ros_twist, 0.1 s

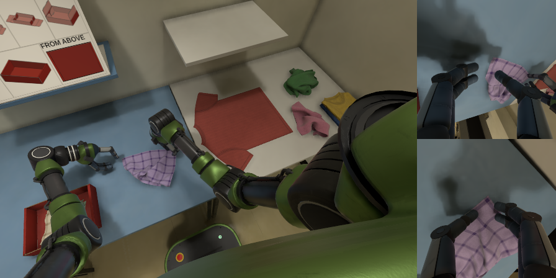R 548 -39 22, -21 -15 -97, -80 -54 26, 28, tips 0 -23 145, 12 22 147, -12 22 146. L 590 213 44, -8 -46 -88, 30 -86 42, 28, tips 0 23 146, 12 -22 147, -12 -22 147. Base. Camera 95 -26 842, 46 -21 -86, -41 -91 0

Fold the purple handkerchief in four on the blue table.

right_twist: {linear: {x: 0.000, y: 0.000, z: 0.000}, angular: {x: 0.00, y: 0.00, z: 0.00}}
right_gripper: {position: 0.029}
right_thumb: {thumb_x: 0.000, thumb_y: 0.000, thumb_z: 0.000}
right_index: {index_x: 0.000, index_y: 0.000, index_z: 0.000}
right_middle: {middle_x: 0.000, middle_y: 0.000, middle_z: 0.000}
left_twist: {linear: {x: 0.002, y: -0.009, z: 0.010}, angular: {x: 0.19, y: 0.02, z: 0.09}}
left_gripper: {position: 0.028}
left_thumb: {thumb_x: 0.000, thumb_y: 0.000, thumb_z: 0.000}
left_index: {index_x: 0.000, index_y: 0.000, index_z: 0.000}
left_middle: {middle_x: 0.000, middle_y: 0.000, middle_z: 0.000}
cmd_vel: {linear: {x: 0.000, y: 0.000}, angular: {z: 0.00}}
